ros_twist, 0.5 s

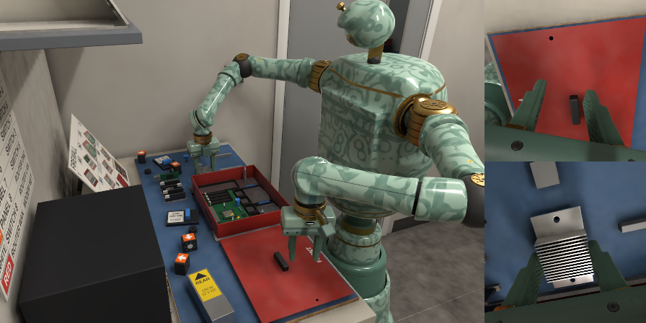R 487 -317 40, -1 0 -100, -100 -1 1, 51. L 423 306 129, 0 0 -100, 94 -33 0, 44. Base. Camera 788 854 703, -32 -83 -46, -93 36 1

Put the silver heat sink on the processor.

right_twist: {linear: {x: 0.001, y: 0.001, z: 0.044}, angular: {x: 0.00, y: 0.00, z: 0.00}}
right_gripper: {position: 0.041}
left_twist: {linear: {x: 0.000, y: 0.000, z: 0.000}, angular: {x: 0.00, y: 0.00, z: 0.00}}
left_gripper: {position: 0.044}
cmd_vel: {linear: {x: 0.000, y: 0.000}, angular: {z: 0.000}}
